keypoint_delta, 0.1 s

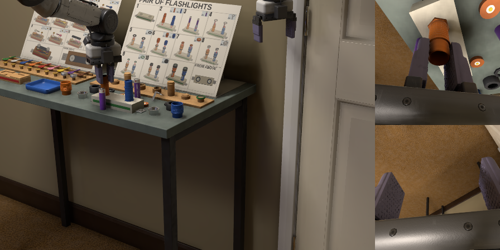R 249 402 1775, 3 100 1, 94 -3 35, 94. L -255 526 1775, 0 100 -1, 92 1 40, 22. Base. Camera 609, 0 36 93, 100 1 0

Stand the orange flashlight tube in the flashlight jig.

R500500500 L500500500512500505488500495 B500500500
